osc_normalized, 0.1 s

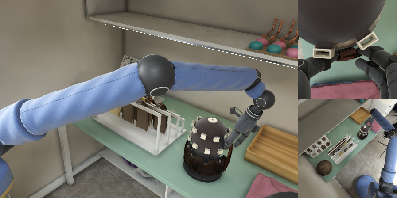R 382 -1093 202, 15 23 -96, 74 -67 -4, 35, tips 0 -30 177, 15 29 179, -15 27 178. Base. Camera -482 -799 850, 88 9 -47, 12 -99 5

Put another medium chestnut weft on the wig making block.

[-0.005, -0.012, 0.022, 0.000, 0.000, 0.000, 0.54, 0.000, 0.000, 0.000, 0.000, 0.000, 0.000, 0.000, 0.000, 0.000, 0.000, 0.000, 0.000]
